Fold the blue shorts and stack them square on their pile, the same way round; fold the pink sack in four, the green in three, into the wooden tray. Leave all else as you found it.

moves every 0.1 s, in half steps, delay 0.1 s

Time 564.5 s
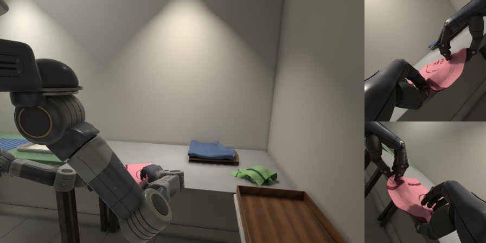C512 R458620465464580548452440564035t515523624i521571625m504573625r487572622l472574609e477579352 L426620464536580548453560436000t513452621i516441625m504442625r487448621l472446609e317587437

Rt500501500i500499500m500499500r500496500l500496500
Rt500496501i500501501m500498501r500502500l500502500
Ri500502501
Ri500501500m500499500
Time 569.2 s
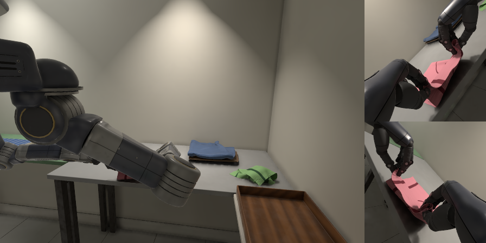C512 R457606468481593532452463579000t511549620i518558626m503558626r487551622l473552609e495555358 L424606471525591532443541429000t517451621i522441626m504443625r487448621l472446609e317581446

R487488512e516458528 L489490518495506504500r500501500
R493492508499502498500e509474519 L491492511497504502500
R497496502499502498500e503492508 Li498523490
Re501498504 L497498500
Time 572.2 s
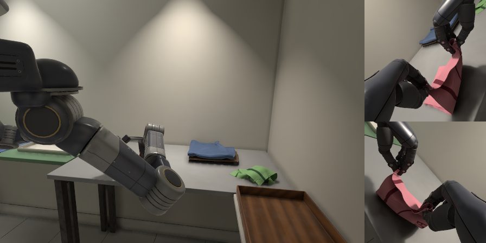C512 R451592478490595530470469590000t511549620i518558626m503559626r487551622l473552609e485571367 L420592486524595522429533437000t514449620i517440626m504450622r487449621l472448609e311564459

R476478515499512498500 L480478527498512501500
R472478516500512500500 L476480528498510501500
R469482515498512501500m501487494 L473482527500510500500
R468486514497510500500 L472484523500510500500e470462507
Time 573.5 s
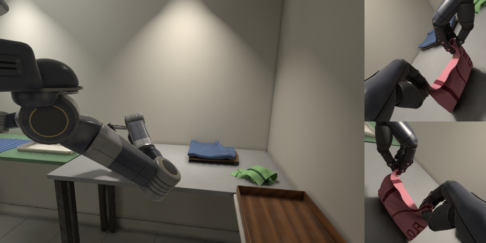C512 R441586484495596529483471594000t512549620i520558626m504559626r487550622l473552609e482570379 L411586496525595518422531446000t514449620i517440626m504450622r487449621l472448609e299552461

hold
hold
R499500498
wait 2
R499492498 L499492498
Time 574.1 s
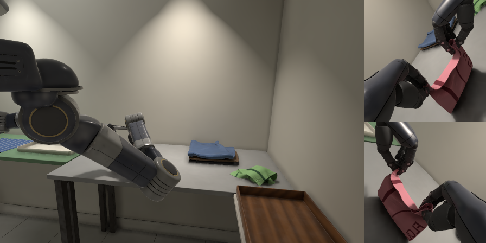C512 R441586484495596529483471594000t512549620i520558626m504559626r487550622l473552609e482570378 L411586496525595518422531446000t514449620i517440626m504450622r487449621l472448609e300552461

R499482498e504478502 L500482497e502480503
R500470497e503464500 L500470497e501466502
R500460497e500458500 L499458498e503458500
R498452497e500456503 L499450498e501454502
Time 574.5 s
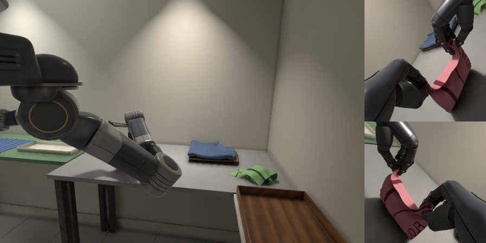C512 R441580484495596529483471594000t512549620i520558626m504559626r487550622l473552609e482564378 L411580496525595518422531446000t514449620i517440626m504450622r487449621l472448609e300546462

R499444498e502452506 L499446498e502450503
R499450498e501454504 L499452498e502454503
R499458498e500458503 L499458498e503458500
R499460498e498460501 L499460498e503460500
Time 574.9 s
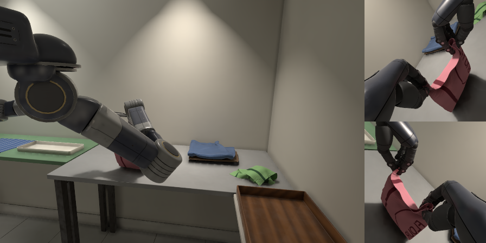C512 R441570484495596529483471594000t512549620i520558626m504559626r487550622l473552609e483554379 L411570496525595518422531446000t514449620i517440626m504450622r487449621l472448609e300536462

R500458497e500458500 L499458498e503458500
R500454497e501456502 L499454498e501456502
R499454498e501456502 L499454496e501456502
R498458497e500458503 L499458496e503458500
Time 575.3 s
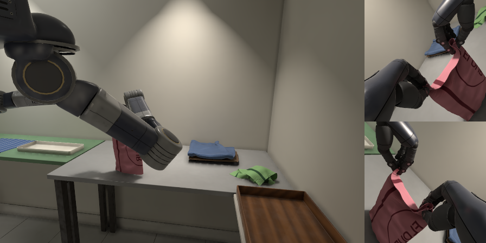C512 R441561484495596529483471594000t512549620i520558626m504559626r487550622l473552609e483545379 L411561496525595518422531446000t514449620i517440626m504450622r487449621l472448609e300526462

R499458498e500458503 L499458498e503458500
R499458498e500458503 L499458498e503458500
R499458498e498458501 L499458498e503458500
R500458497e500458500 L500458497e503458500
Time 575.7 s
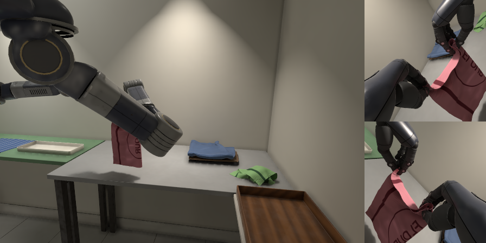C512 R441552484495596529483471594000t512549620i520558626m504559626r487550622l473552609e483536379 L411552496525595518422531446000t514449620i517440626m504450622r487449621l472448609e300517462

R500462497e500460500 L499462498e503460500
R499472496e498466497 L499472498e502466499
R499484498e497480500 L499484498e502480499
R499494498 Le503494500
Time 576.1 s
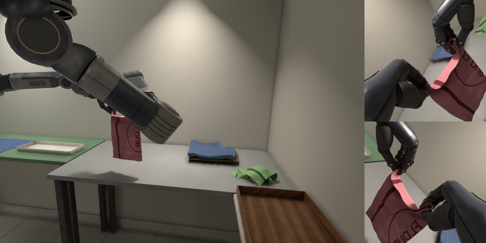C512 R441545484495596529483471594000t512549620i520558626m504559626r487550622l473552609e482529378 L411545496525595518422531446000t514449620i517440626m504450622r487449621l472448609e300510462

hold
hold
hold
L499498496
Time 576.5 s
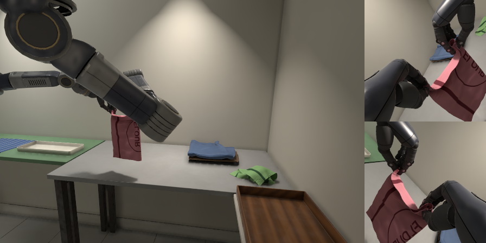C512 R441545484495596529483471594000t512549620i520558626m504559626r487550622l473552609e482529378 L412545496525595518422531446000t514449620i517440626m504450622r487449621l472448609e300510462

hold
hold
hold
hold
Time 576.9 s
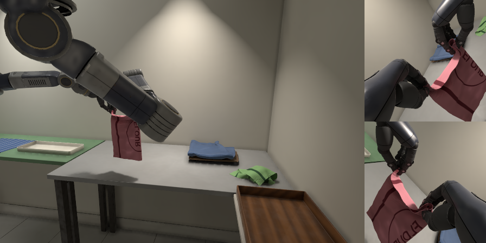C512 R441545484495596529483471594000t512549620i520558626m504559626r487550622l473552609e482529378 L411545496525595518422531446000t514449620i517440626m504450622r487449621l472448609e300511461

hold
hold
hold
hold
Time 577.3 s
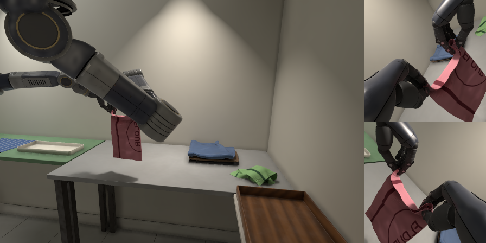C512 R441545484495596529483471594000t512549620i520558626m504559626r487550622l473552609e482529378 L412545496525595518422531446000t514449620i517440626m504450622r487449621l472448609e300511461

hold
hold
B500499499
B502499494
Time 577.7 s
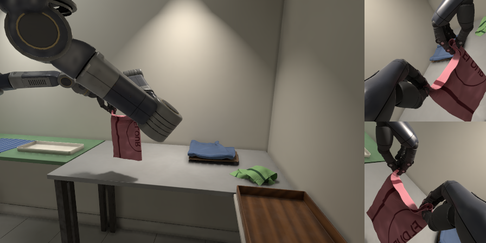C512 R441545484495596529483471594000t512549620i520558626m504559626r487550622l473552609e482529378 L412545496526595518422531446000t514449620i517440626m504450622r487449621l472448609e300510461

B506500487
R502500499 B509501479
B512501471
B514500463
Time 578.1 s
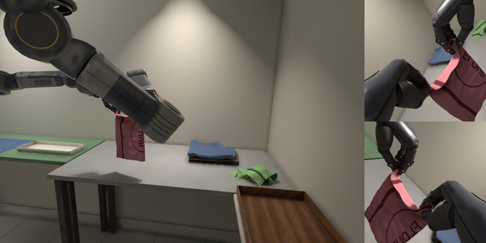C512 R452545482497596529490471595000t512549620i520558626m504559626r487550622l473552609e485529375 L423545496527595516418531452000t514449620i517440626m504450622r487449621l472448609e308510469

B517500456
B520500450
B523500444
B524500438
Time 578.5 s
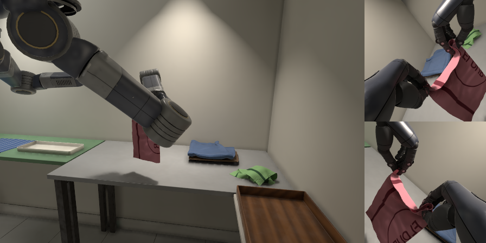C512 R471545477501596529503471596000t512549620i520558626m504559626r487550622l473552609e489529365 L444545495529595512412531463000t514449620i517440626m504450622r487449621l472448609e328510485

B526500433
B528500429
B530500426
B531499423
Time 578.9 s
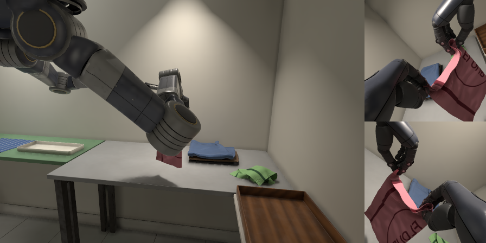C512 R499545464507596528523471593000t512549620i520558626m504558626r487550622l473552609e493529351 L477545487531595506407531483000t514449620i517440626m504450622r487449621l472448609e361510502

B532499420
B532499418
B533500417
B533500418
